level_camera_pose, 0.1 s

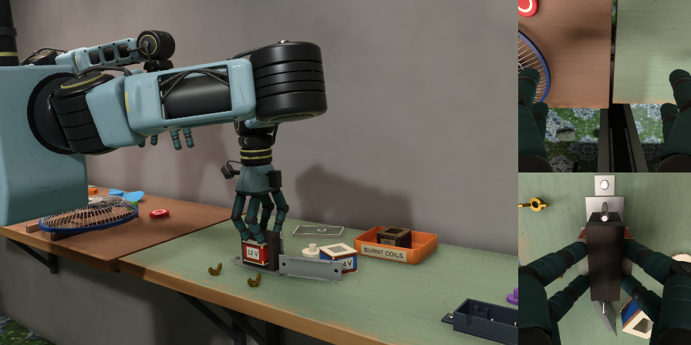R -15 296 971, 0 100 0, 66 0 75, 30, tips 19 -22 131, 19 23 131, -19 23 131, -19 -22 131. L -229 141 1221, 0 100 0, 75 0 -66, 112, tips 19 66 131, 19 -66 131, -19 -66 131, -19 66 131. Base. Camera 367, -1 18 98, 100 6 0
R496574493500600500566500575030t500500500i500500500m500500500r500500500 L443535555500600500575500434112t500500500i500500500m500500500r500500500 B500500500

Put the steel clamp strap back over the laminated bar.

R496571493500600500566501575034t500498500i500502500m500502500r500497500
